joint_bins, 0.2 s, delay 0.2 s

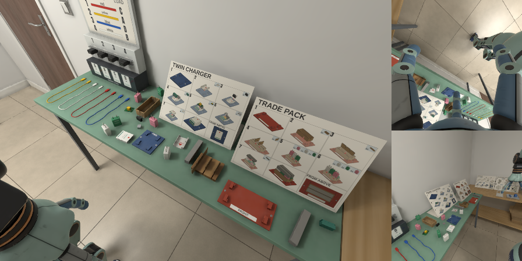R joints 81 10 108 4 61 -173, 71 -420 1146, 0 0 -100, 1 100 0, 142, tips 0 -82 147, 71 41 147, -71 41 147. Torso joints 322. Base. Camera 85 -644 1537, 64 23 -73, 35 -93 2

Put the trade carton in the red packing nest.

128 127 128 128 128 128 255 128 128 128 128 128 128 128 128 128 128 163 107 122
